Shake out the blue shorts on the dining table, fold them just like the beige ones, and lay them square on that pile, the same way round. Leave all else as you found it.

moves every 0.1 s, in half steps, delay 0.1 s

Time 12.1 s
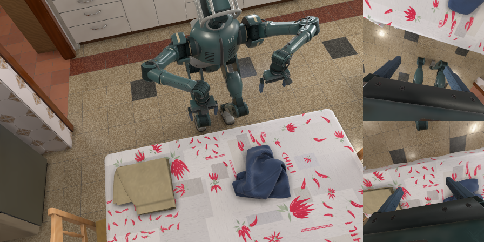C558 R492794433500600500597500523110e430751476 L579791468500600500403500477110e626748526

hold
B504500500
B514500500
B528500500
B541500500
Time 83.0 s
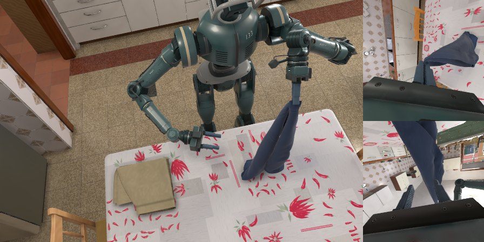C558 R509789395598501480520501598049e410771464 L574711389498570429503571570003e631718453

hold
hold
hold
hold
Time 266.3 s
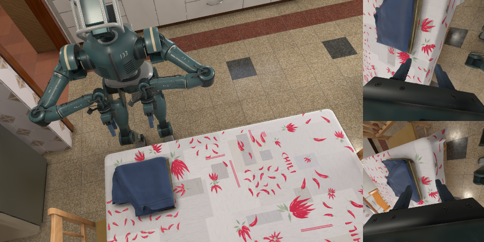C558 R375809426514588455483547586060e294766430 L423809434504588453484547587060e496763472

hold
hold
hold
hold
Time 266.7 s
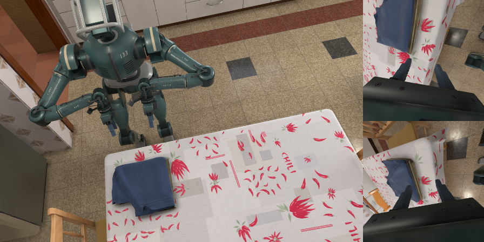C558 R375809427514588455483547586060e294766430 L423809434504588453484547587060e496763472

hold
hold
hold
hold
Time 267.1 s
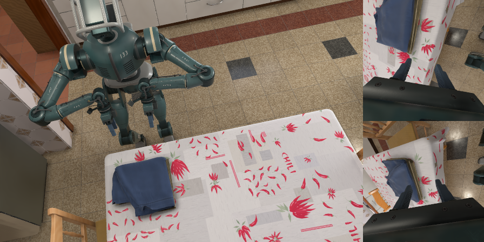C558 R375809427514588455483547586060e294766430 L423809434504588453484547587060e496763472

hold
hold
hold
hold
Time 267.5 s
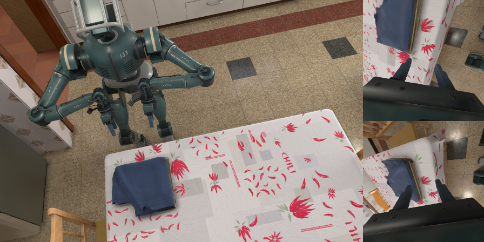C558 R375809427514588455483547586060e294766430 L423809434504588453484547587060e496763472

done
